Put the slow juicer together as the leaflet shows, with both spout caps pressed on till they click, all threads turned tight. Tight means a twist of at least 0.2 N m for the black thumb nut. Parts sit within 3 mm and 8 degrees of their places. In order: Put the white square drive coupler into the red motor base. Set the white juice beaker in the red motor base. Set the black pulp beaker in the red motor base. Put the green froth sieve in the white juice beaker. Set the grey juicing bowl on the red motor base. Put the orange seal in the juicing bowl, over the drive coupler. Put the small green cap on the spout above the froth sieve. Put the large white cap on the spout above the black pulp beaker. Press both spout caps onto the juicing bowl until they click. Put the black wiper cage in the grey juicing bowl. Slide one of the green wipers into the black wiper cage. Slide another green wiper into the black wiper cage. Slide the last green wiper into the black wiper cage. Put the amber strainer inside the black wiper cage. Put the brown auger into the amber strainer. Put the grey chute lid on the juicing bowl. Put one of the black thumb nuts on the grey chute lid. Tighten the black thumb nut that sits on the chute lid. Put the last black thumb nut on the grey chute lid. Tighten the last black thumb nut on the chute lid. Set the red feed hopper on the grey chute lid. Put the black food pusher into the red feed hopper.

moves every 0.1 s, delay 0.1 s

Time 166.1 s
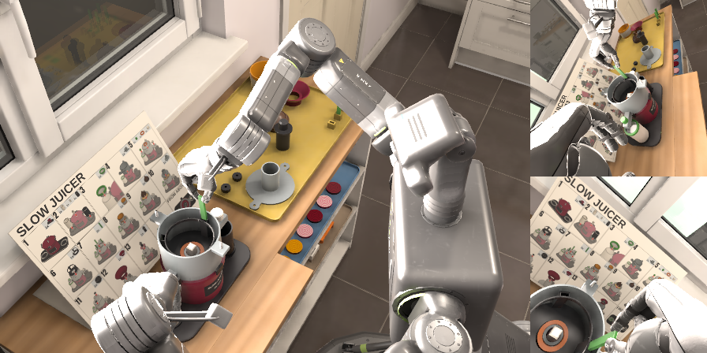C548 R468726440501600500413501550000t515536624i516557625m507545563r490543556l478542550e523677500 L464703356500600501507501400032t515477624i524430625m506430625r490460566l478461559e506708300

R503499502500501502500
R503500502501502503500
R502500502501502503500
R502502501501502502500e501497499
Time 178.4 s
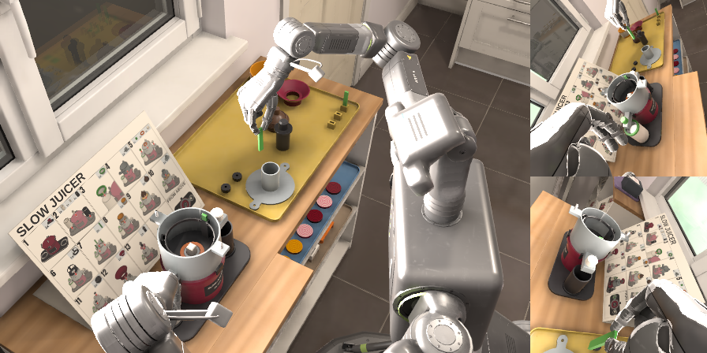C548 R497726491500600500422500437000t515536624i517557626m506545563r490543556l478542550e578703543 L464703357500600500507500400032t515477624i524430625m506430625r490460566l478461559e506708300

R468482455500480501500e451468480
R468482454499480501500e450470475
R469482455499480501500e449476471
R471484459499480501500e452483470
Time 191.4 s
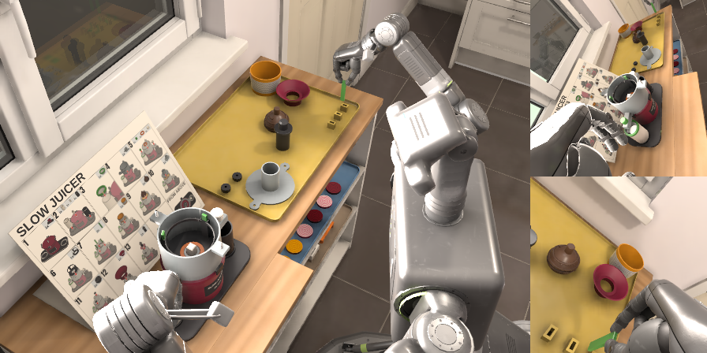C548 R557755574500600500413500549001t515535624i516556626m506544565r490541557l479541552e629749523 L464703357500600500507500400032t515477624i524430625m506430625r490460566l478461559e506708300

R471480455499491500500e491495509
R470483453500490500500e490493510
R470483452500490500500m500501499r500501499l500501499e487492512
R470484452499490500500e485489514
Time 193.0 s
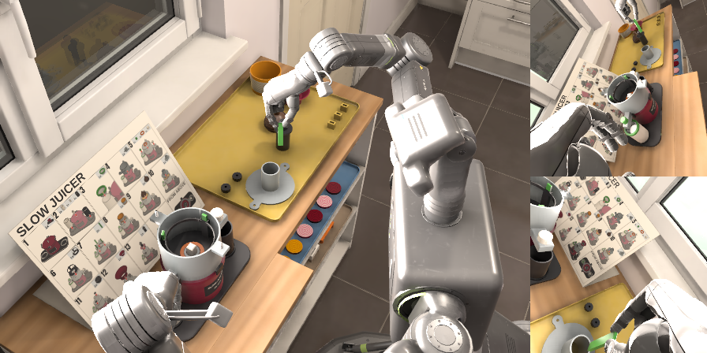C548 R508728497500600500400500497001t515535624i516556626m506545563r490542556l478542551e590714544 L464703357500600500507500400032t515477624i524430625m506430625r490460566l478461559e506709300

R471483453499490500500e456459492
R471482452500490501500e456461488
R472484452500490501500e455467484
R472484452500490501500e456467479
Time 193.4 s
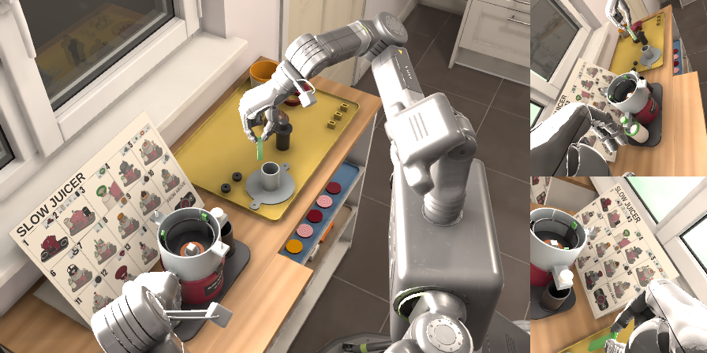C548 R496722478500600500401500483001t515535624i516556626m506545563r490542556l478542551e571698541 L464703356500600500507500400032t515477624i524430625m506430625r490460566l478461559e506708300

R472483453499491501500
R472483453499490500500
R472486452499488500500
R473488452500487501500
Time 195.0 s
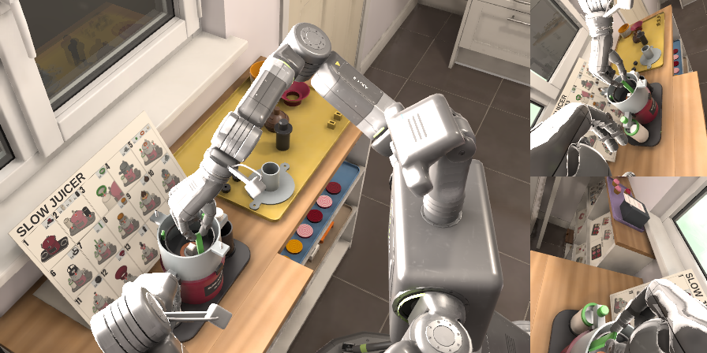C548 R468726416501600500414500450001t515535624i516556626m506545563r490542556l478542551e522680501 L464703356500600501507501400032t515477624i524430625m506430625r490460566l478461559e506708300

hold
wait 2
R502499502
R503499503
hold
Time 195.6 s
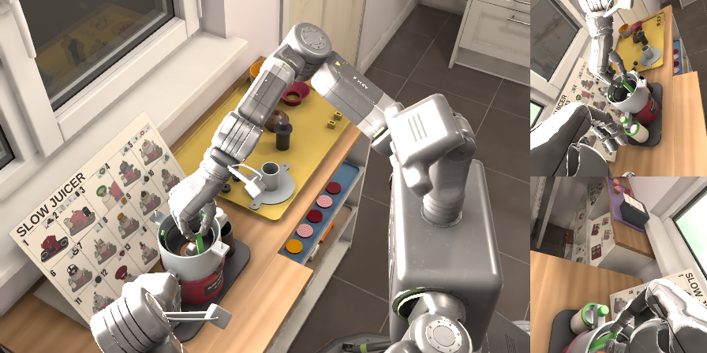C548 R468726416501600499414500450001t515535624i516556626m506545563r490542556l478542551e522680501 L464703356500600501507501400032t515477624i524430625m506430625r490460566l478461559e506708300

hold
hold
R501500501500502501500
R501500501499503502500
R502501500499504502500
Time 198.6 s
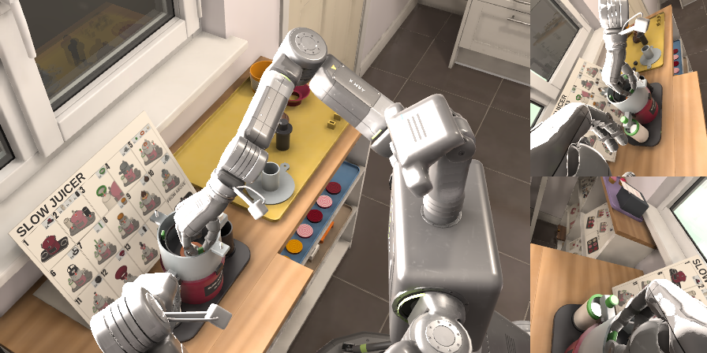C548 R468738416498600499410497455003t514533624i516559626m506544566r490542558l478541553e520684502 L464703356500600501507501400032t515477624i524430625m506430625r490460566l478461559e506708300

Rt501497501
Rt501497501
R501496501t501497501
R502491501
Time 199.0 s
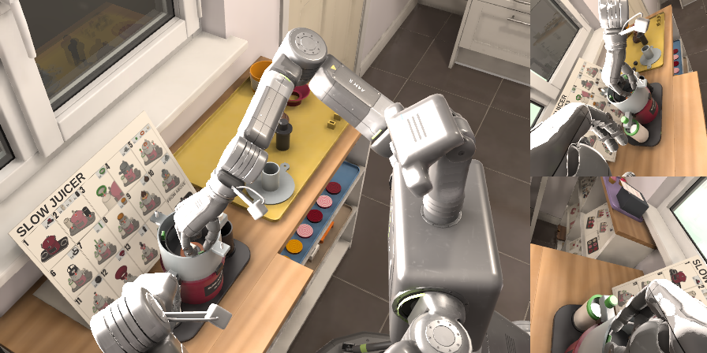C548 R468738416498600499411497455006t514531624i516560626m506544566r490542558l478541553e520684502 L464703356500600501507501400032t515477624i524430625m506430625r490460566l478461559e506708300

R502486501
R501483501i500502500m500500501r500500501l501500501e504492500
R500486501t500502500i499502500m500498503r500499504l501499504e503493499
R501492501m500499504r500499504l500499503e502496500
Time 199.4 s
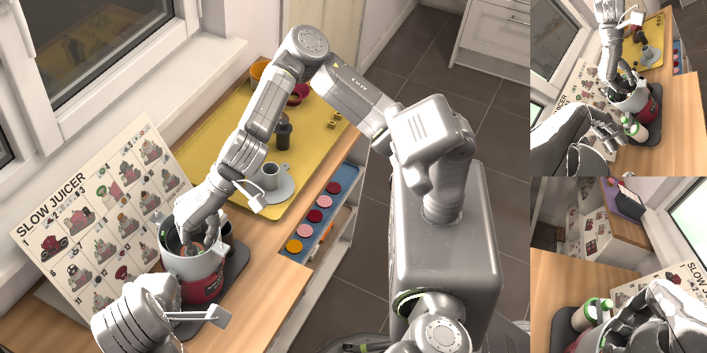C548 R468733416498600499411497455008t515529625i516561626m506544566r490541559l478541553e521682502 L464703356500600501507501400032t515477624i524430625m506430625r490460566l478461559e506708300

Rm500499504r500499504l500500503
Rm500499503r500499503l500500502
Rm500500502r500500502
R502498502t500498500i500502500m500500502r500500502l500500501
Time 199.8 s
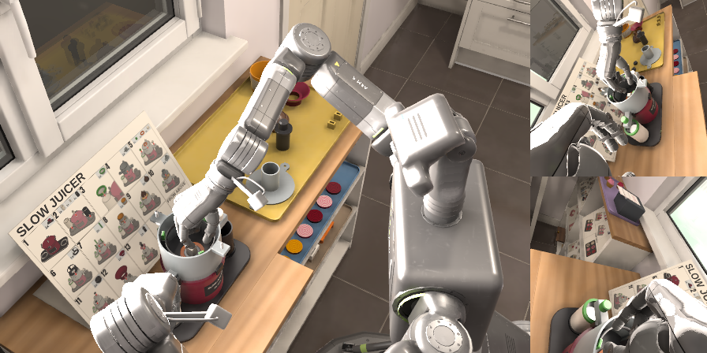C548 R468732416498600499411497455006t515531625i515562626m507542571r490540564l478540557e522681502 L464703356500600501507501400032t515477624i524430625m506430625r490460566l478461559e506708300

R504494511t500494500i500506500l500500501
R507490523500502500500m500501502
R509493536500506500500l501499502
R510500544500510500500e522503529
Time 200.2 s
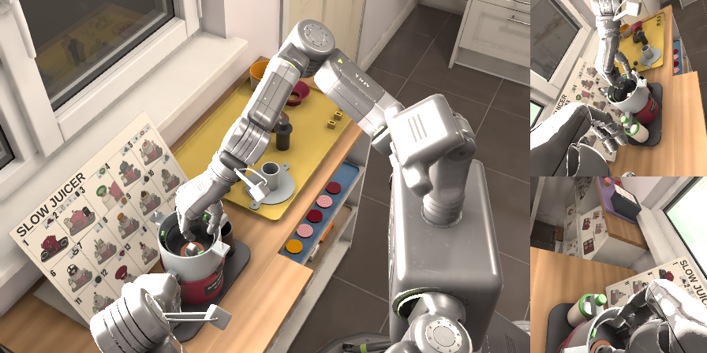C548 R470730422498600499410497457014t515526625i515568626m507543573r490540566l478540559e524681505 L464703356500600501507501400032t515477624i524430625m506430625r490460566l478461559e506708300

R511506550500512500500l500499501e527504532
R512507554500513500500e530508534
R513508557500513499500e532512534
R513508557500513499500e534514533
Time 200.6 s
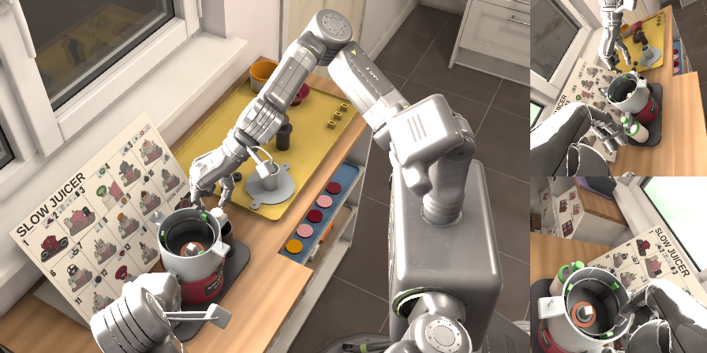C548 R474732442497600499404497473015t515525625i515568626m507543574r490540566l478539560e535683519 L464703356500600501507501400032t515477624i524430625m506430625r490460566l478461559e506709300

R513508557500513499500e535516530
R512508556501513500500e536517528
R512508556501513500500e536521526
R512508555501512500500e537521523
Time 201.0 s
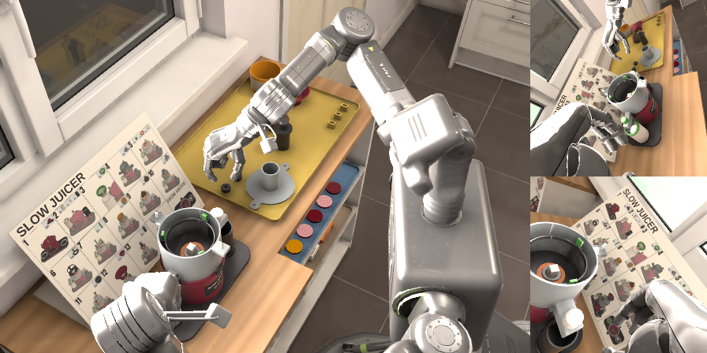C548 R479736466497600499400497491015t515525625i515568626m507543574r490540566l478539560e550689532 L464703356500600501507501400032t515477624i524430625m506430625r490460566l478461559e506709300

R513509557500512499500e538521519
R513508556500512499500
R513508556500513499500
R512508556501513500500
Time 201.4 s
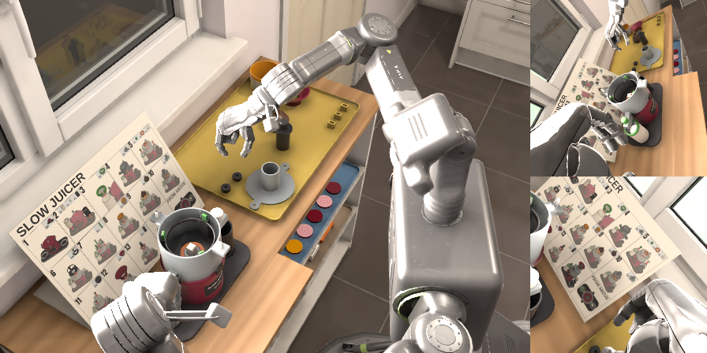C548 R484740488498600499400498508015t515525625i515568626m507543574r490540566l478539560e565698540 L464703356500600501507501400032t515477624i524430625m506430625r490460566l478461559e506708300

R512508556501513500500
R512507556501513500500
R513508556500513499500
R512508556500513500500
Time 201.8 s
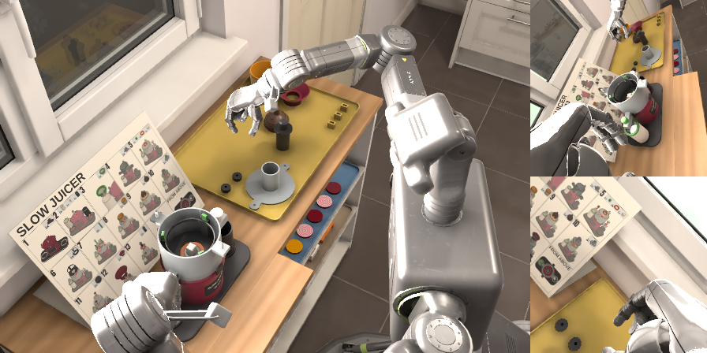C548 R489743511498600500404498526015t515525625i515568626m507543574r490540566l478539560e579709544 L464703357500600501507501400032t515477624i524430625m506430625r490460566l478461559e506708300

R513508555501513500500
R513507555501513500500
R512508554500512499500
R512508555500512500500
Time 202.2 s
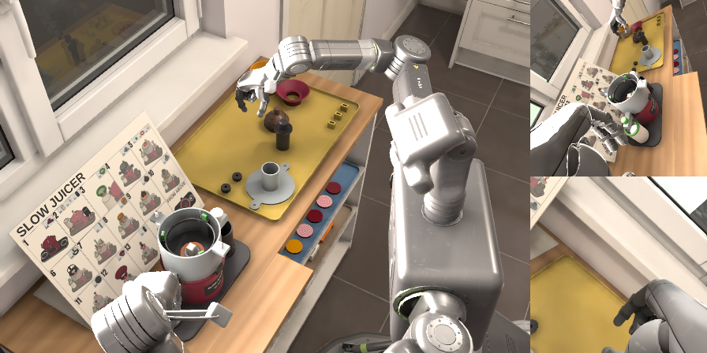C548 R494747534499600500410499543015t515525625i515568626m507543574r490540566l478539560e590716544 L464703357500600501507501400032t515477624i524430625m506430625r490460566l478461559e506708300

R512507556501513500500
R513508556501513500500e509509498
R512507554501513500500e506507498
R512508555501513500500e503505498
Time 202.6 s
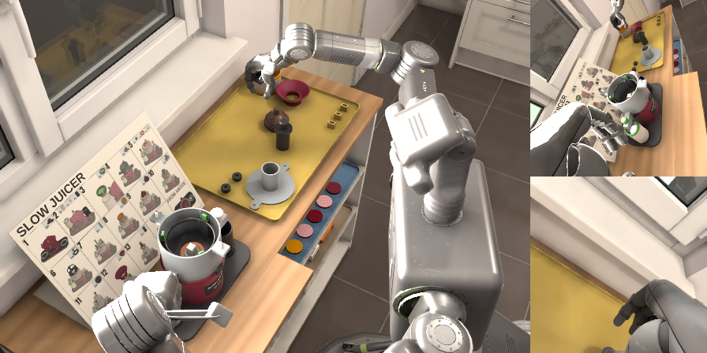C548 R498751557499600500419500558015t515525625i515568626m507543574r490540566l478539560e595720544 L464703357500600500507500400032t515477624i524430625m506430625r490460566l478461559e506709300

R511506555501513500500e500501499
R512508556500513500500
R512508554500512500500
R512508554501513500500
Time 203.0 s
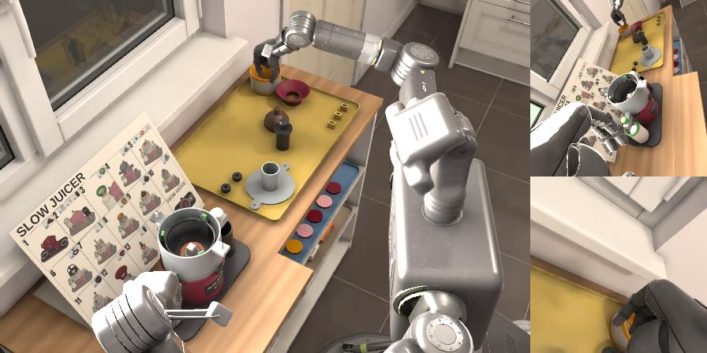C548 R503755580499600499431500572015t515525625i515568626m507543574r490540566l478539560e596721543 L464703357500600500507500400032t515477624i524430625m506430625r490460566l478461559e506708300

R510507550501514500500
R508507546501514500500
R500511541501511499500
R492516535501507499500
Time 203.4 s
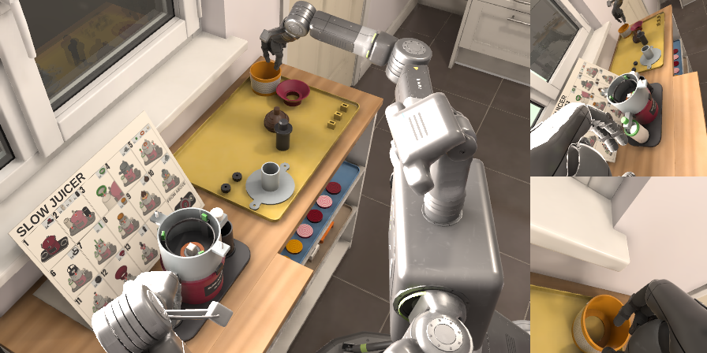C548 R507759601500600499446500584015t515525625i515568626m507543574r490540566l478539560e592718544 L464703357500600500507500400032t515477624i524430625m506430625r490460566l478461559e506708300

R486516524501504500500
R486513513501503501500
R490506504
hold
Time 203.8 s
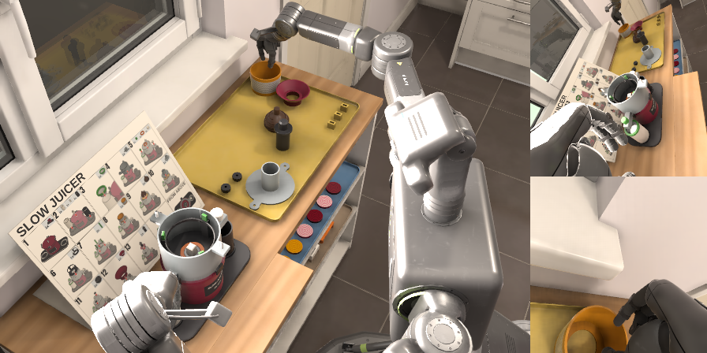C548 R502765610500600500451500587015t515525625i515568626m507543574r490540566l478539560e581714544 L464703357500600500507500400032t515477624i524430625m506430625r490460566l478461559e506708300

hold
hold
hold
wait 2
R500498497
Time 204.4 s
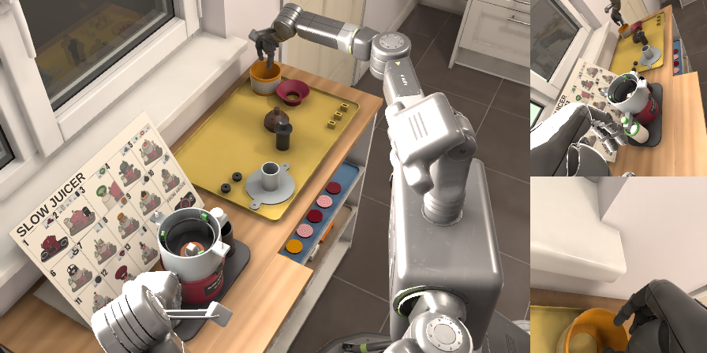C548 R502765610500600500451500587015t515525625i515568626m507543574r490540566l478539560e579713544 L464703357500600500507500400032t515477624i524430625m506430625r490460566l478461559e506708300

hold
R501498497
hold
hold
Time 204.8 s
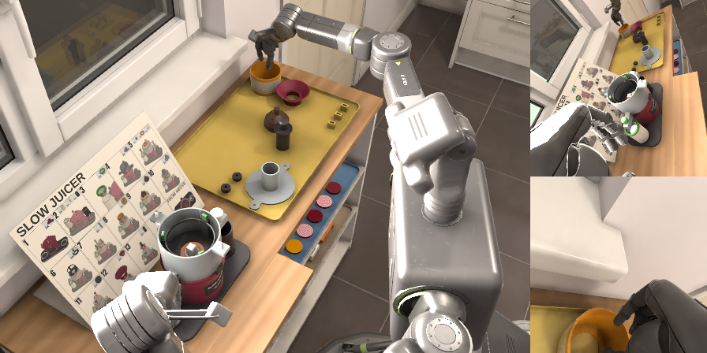C548 R501765610500600500451500587015t515525625i515568626m507543574r490540566l478539560e580714544 L464703357500600500507500400032t515477624i524430625m506430625r490460566l478461559e506708300

hold
R501509500
R501519500
R502525500500500499500
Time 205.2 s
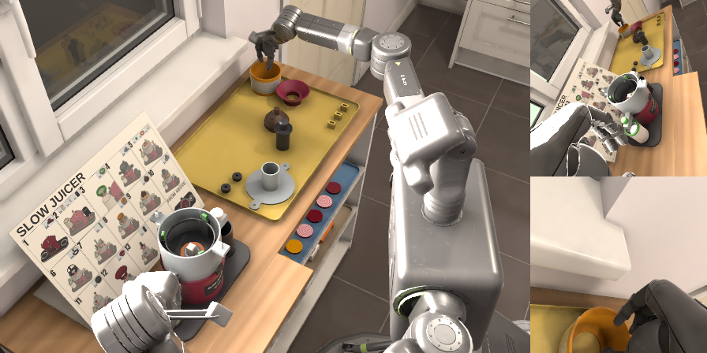C548 R502768610500600500451500587015t515525625i515568626m507543574r490540566l478539560e580714544 L464703357500600500507500400032t515477624i524430625m506430625r490460566l478461559e506708300

R501523499
R501521499
R501518499
R501510499
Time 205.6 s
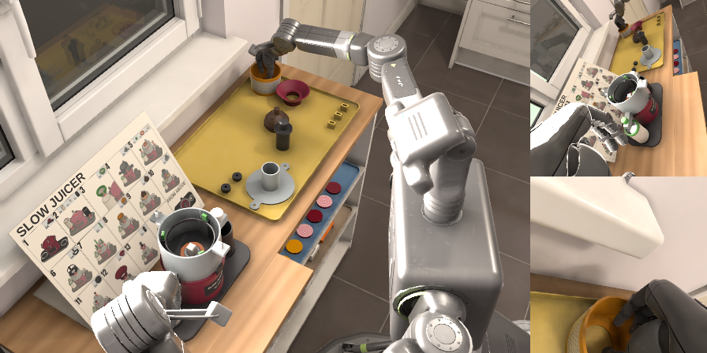C548 R502778610501600500451500587015t515525625i515568626m507543574r490540566l478539560e578715544 L464703357500600500507500400032t515477624i524430625m506430625r490460566l478461559e506708300

hold
hold
hold
Rt499492500i504507500
Ri503510501
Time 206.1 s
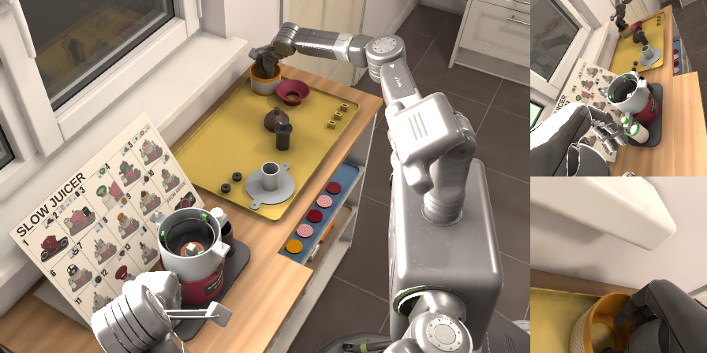C548 R502780610501600500451500587016t515525625i516569626m507543574r490540566l478539560e578716544 L464703357500600500507500400032t515477624i524430625m506430625r490460566l478461559e506708300

Ri504510501
Ri504511500
Rt500497499i505510500
Rt499494499i505510500
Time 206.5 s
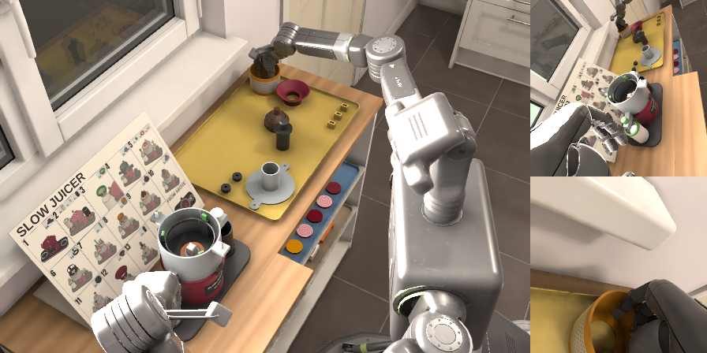C548 R502780610501600500451500587024t514521624i521578627m507543574r490540566l478539560e578716544 L464703357500600500507500400032t515477624i524430625m506430625r490460566l478461559e506708300

Rt499489499i504510500
Rt498483499i500509499
Rt498480500i496508499
Rt498479500i496507498
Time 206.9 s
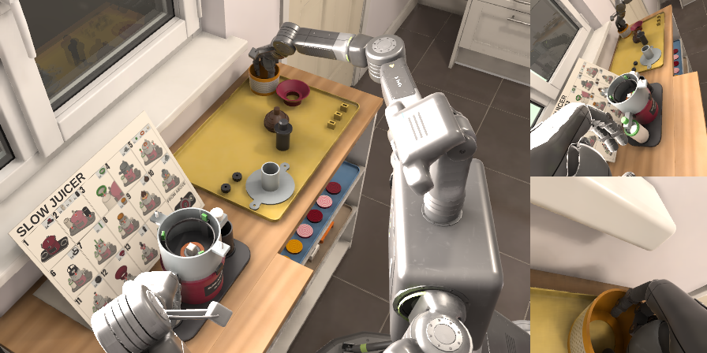C548 R502780610501600500451500587022t515523623i523577627m507543574r490540566l478539560e577716544 L464703357500600500507500400032t515477624i524430625m506430625r490460566l478461559e506708300

hold
hold
R505490504
R510481510500499500500
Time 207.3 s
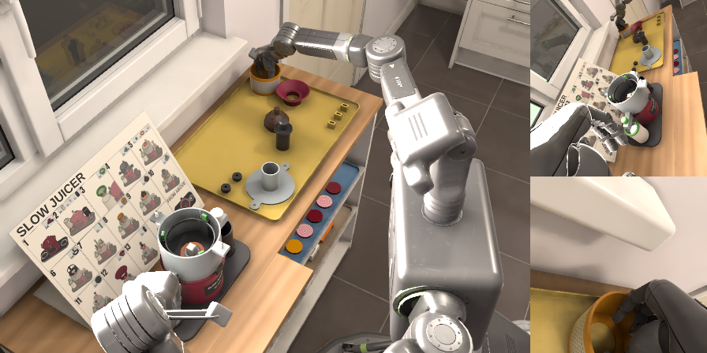C548 R502779610500600500451500587022t515519624i519571625m507543574r490540566l478539560e578716544 L464703357500600500507500400032t515477624i524430625m506430625r490460566l478461559e506708300

R517470518500498500500
R521465518500497500500
R514466496500495500500
R502472468500493500500
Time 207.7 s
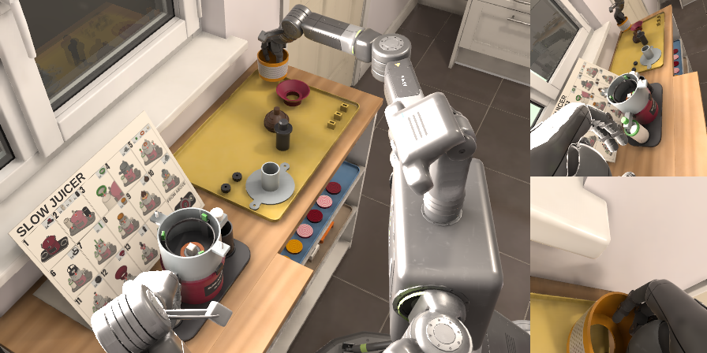C548 R508768616500600500448500585023t515519624i519571625m507543574r490540566l478539560e580715544 L464703357500600500507500400032t515477624i524430625m506430625r490460566l478461559e506708300

R492478450500493500500
R488482444500493500500
R487484442500493500500
R487484442500494500500
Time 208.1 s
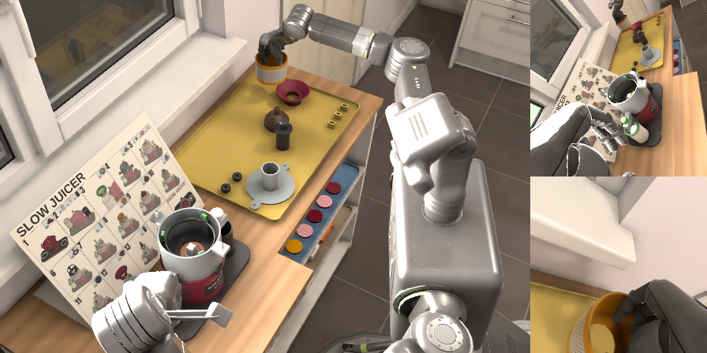C548 R505760597500600501440500580023t515519624i519571625m507543574r490540566l478539560e590717544 L464703357500600500507500400032t515477624i524430625m506430625r490460566l478461559e506708300

R487485442499494500500
R487485442499494500500
R487485442499493500500
R487485443500493500500
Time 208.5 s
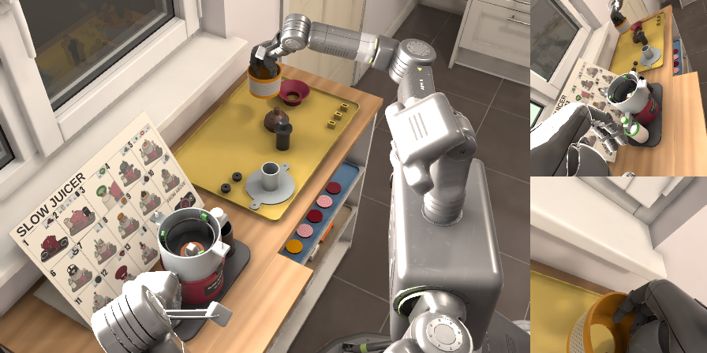C548 R500755575500600501433500575023t515519624i519571625m507543574r490540566l478539560e594718544 L464703357500600500507500400032t515477624i524430625m506430625r490460566l478461559e506708300

R487485442500493500500
R487485442499494500500
R487484442499494500500
R487485443500493500500
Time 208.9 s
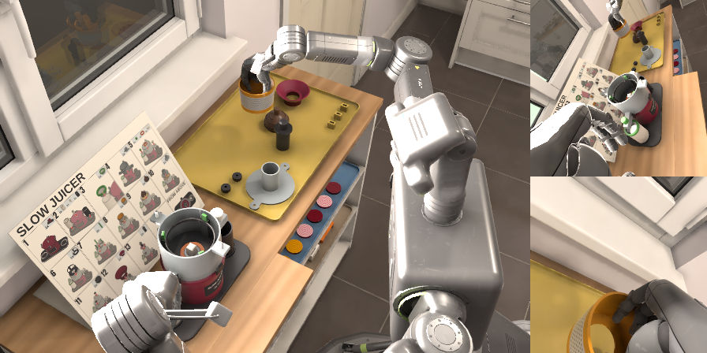C548 R495749552500600500427500568023t515519624i519571625m507543574r490540566l478539560e591717544 L464703357500600500507500400032t515477624i524430625m506430625r490460566l478461559e506708300

R487484443500493500500e478485500 Le500500499
R488485444499493499500e475482498
R488483444499494500500e472480497
R488486444500494500500e469481496
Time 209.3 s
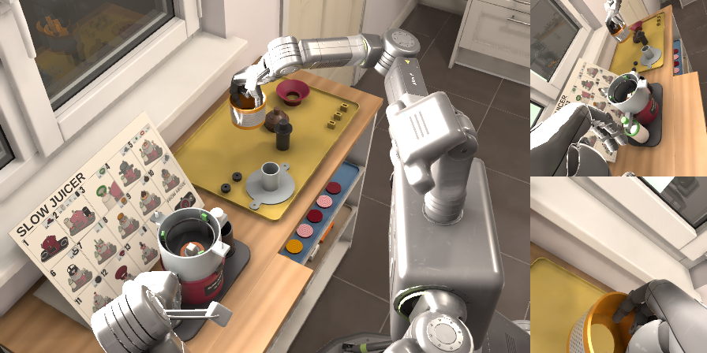C548 R489743530500600501421500561023t515519624i519571625m507543574r490540566l478539560e582711544 L464703357500600500507500400032t515477624i524430625m506430625r490460566l478461559e506708300

R487485445500494500500e467479494
R488485444500493500500e466475491
R488484443499493500500
R489484444499493500500
